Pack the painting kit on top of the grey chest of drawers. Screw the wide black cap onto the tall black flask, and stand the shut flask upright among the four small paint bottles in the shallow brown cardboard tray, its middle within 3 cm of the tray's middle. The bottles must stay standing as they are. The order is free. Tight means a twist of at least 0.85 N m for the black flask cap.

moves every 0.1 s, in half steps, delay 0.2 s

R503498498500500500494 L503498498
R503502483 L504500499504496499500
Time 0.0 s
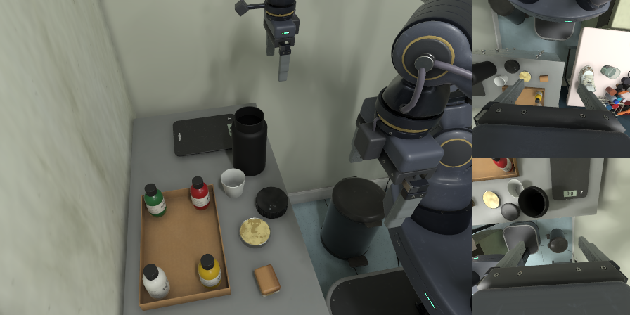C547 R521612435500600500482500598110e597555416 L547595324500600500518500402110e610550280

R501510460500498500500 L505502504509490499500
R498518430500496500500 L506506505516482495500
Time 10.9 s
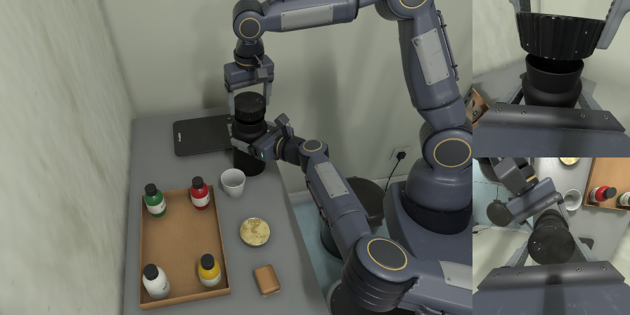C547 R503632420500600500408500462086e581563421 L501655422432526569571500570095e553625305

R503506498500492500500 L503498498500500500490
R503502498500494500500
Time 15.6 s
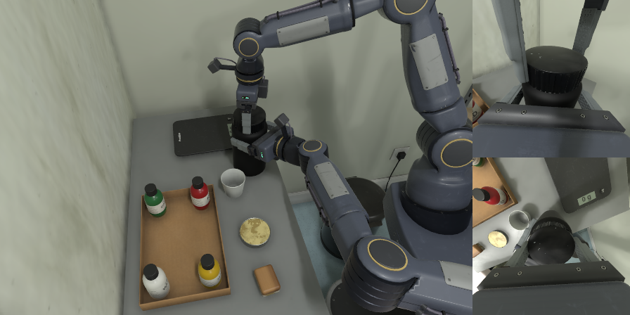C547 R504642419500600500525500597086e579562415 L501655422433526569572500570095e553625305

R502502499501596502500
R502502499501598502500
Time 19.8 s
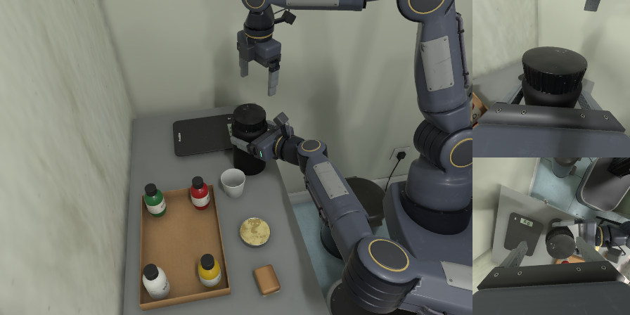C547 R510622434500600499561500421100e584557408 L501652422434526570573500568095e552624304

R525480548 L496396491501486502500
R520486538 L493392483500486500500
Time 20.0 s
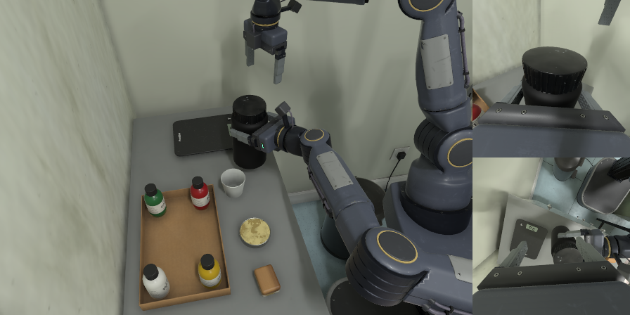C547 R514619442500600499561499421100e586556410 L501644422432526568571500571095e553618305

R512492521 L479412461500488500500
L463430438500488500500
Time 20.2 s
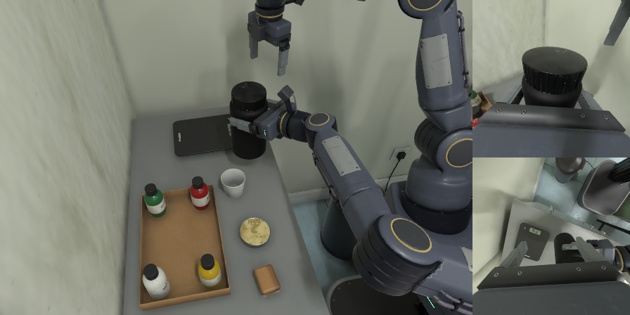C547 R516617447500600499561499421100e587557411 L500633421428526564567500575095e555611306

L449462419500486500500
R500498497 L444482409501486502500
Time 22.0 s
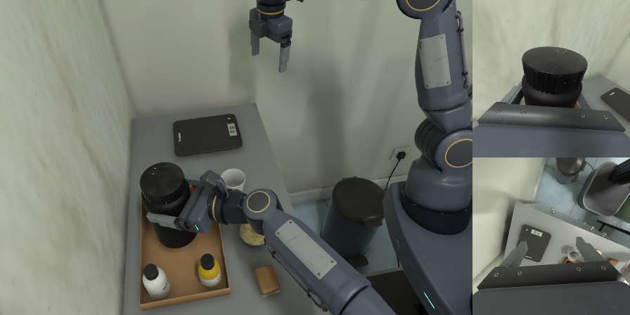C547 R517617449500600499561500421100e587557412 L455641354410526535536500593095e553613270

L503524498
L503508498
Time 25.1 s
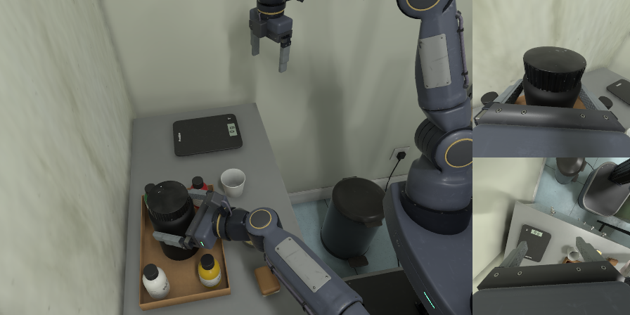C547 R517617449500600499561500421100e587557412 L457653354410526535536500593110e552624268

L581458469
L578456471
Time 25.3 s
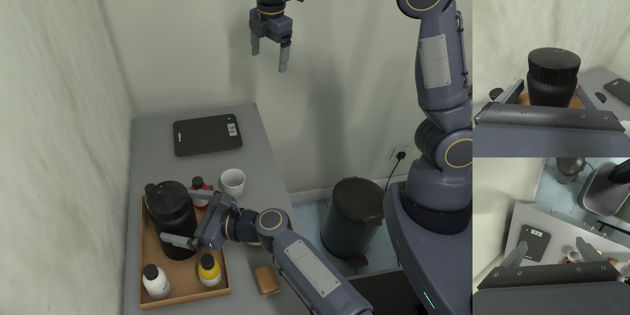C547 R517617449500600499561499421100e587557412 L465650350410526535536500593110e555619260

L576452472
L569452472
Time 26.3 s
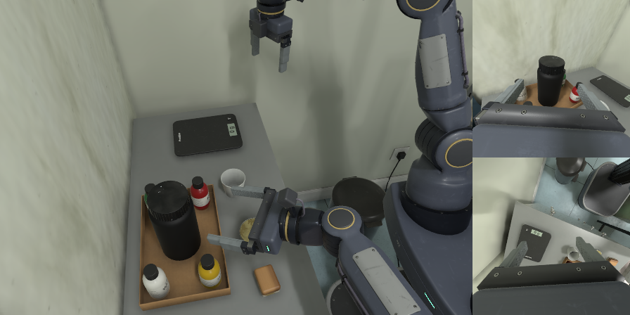C547 R517617449500600500561500421100e586557412 L488636342410526535536500593110e563607247

hold
hold
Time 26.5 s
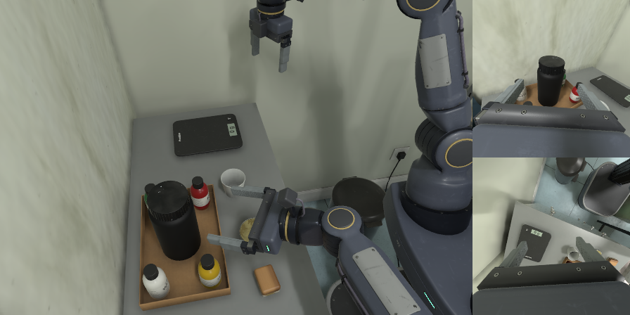C547 R517617449500600500561500421100e586557412 L488636342410526535536500593110e563607247

hold
hold
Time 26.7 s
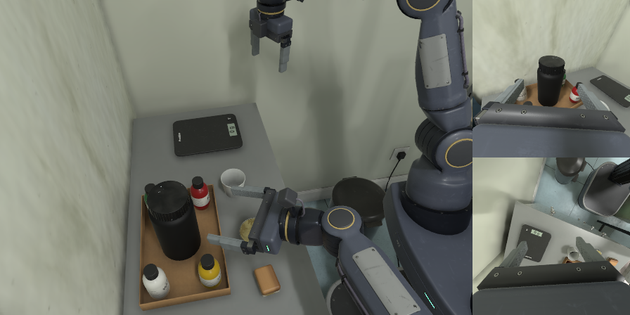C547 R517617449500600500561500421100e586557412 L488636342410526535536500593110e563607247

hold
hold
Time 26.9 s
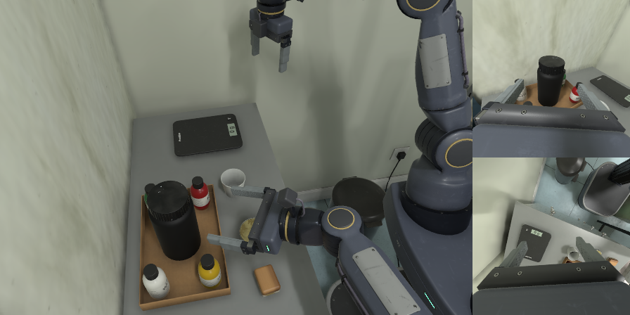C547 R517617449500600500561500421100e586557412 L488636342410526535536500593110e563607247

done
